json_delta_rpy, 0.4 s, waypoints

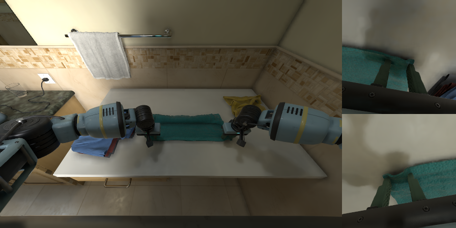R 532 -305 797, 18 1 -98, 0 100 1, 33. L 531 107 797, 19 0 -98, 0 100 0, 32. Base. Head 0 46. Camera 187 0 1330, 70 0 -72, 0 -100 0

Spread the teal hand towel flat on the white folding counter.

{"right": {"position": {"x": 0.0, "y": 4.0, "z": -4.0}, "rotation": {"roll": -0.2, "pitch": 0.4, "yaw": -0.1}, "grip": 0.19}, "left": {"position": {"x": 0.0, "y": -2.0, "z": -2.0}, "rotation": {"roll": 0.2, "pitch": 0.6, "yaw": -0.1}, "grip": 0.20}, "base": {"forward": 0.2, "left": -0.4, "turn_left": 0.0}, "head": {"pan": -0.5, "tilt": 0.0}}
